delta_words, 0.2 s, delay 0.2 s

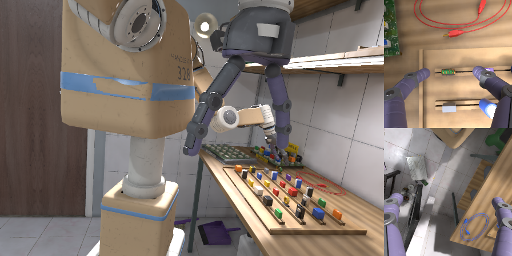R 72 65 286, 0 100 0, 86 0 51, 126, tips 0 -74 146, 0 74 147. L 462 315 1077, 51 86 8, 15 0 -99, 62, tips 0 45 146, 0 -34 147. Base. Camera 1204, 2 19 98, 99 -11 0

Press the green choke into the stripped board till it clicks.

R right 0t500500500i500500500 L right 3 down 2 away 1 tipaway 0 close 21t500487500i500508500 B500500500
